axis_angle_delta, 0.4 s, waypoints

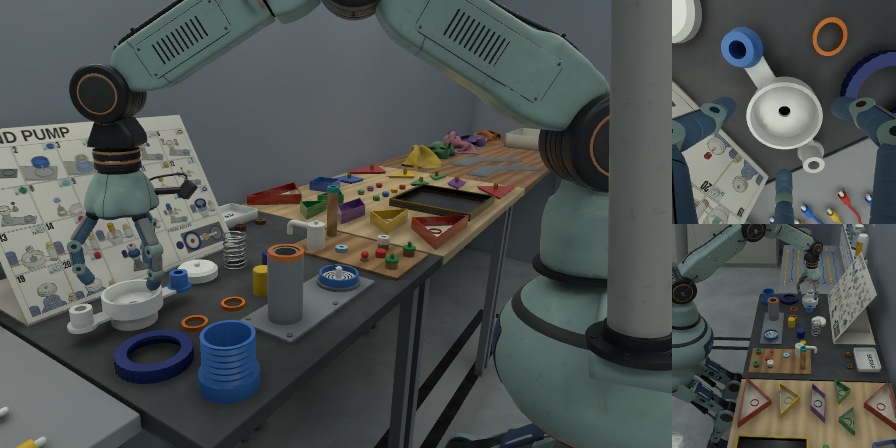R 514 314 82, 0 0 -100, -45 90 0, 94, tips 0 -55 146, 47 28 147, -48 27 146. Base. Camera -79 701 376, 50 -81 -31, -84 -54 4

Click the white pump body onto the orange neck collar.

position: 0.0 0.1 -3.6; gripper: 9.4; thumb: 0.0 0.0 0.1; index: 0.0 0.0 0.0; middle: 0.0 0.0 0.0
